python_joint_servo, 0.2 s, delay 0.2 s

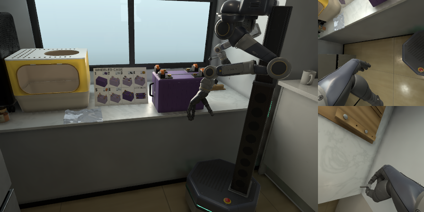R joints 89 77 -120 70 69 -85 58, 202 -556 886, -63 40 -66, 2 -84 -54, 3, tips 15 34 124, 16 60 125, 6 44 65, -10 42 58, -22 41 53. L joints -13 -57 17 129 0 -63 -1, 127 305 869, -44 26 -86, -90 -4 44, 96, tips 15 12 123, 21 -106 124, 4 -106 125, -13 -107 122, -28 -104 102. Torso joints 692. Base. Camera -195 1326 1392, 45 -79 -41, -86 -51 3
right.servo_j([1.554, 1.336, -2.094, 1.224, 1.199, -1.478, 1.004])
right.gripper.move(0.003)
right.move_thumb(0.015, 0.034, 0.124)
right.move_index(0.016, 0.060, 0.125)
right.move_middle(0.006, 0.044, 0.065)
right.move_ring(-0.010, 0.042, 0.058)
right.move_little(-0.022, 0.041, 0.053)
left.servo_j([-0.227, -0.998, 0.300, 2.255, 0.003, -1.101, -0.023])
left.gripper.move(0.096)
left.move_thumb(0.015, 0.012, 0.123)
left.move_index(0.021, -0.106, 0.124)
left.move_middle(0.004, -0.106, 0.125)
left.move_ring(-0.013, -0.107, 0.122)
left.move_little(-0.028, -0.104, 0.102)
torso.move(0.692)
base.move(0.000, 0.000, 0.000)

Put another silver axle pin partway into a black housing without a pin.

right.servo_j([1.598, 1.273, -1.984, 1.197, 1.502, -1.731, 1.137])
right.gripper.move(0.000)
right.move_thumb(0.016, 0.042, 0.122)
right.move_index(0.017, 0.052, 0.123)
right.move_middle(0.006, 0.045, 0.064)
right.move_ring(-0.010, 0.043, 0.057)
right.move_little(-0.022, 0.042, 0.051)
left.servo_j([-0.227, -0.998, 0.300, 2.254, 0.003, -1.100, -0.023])
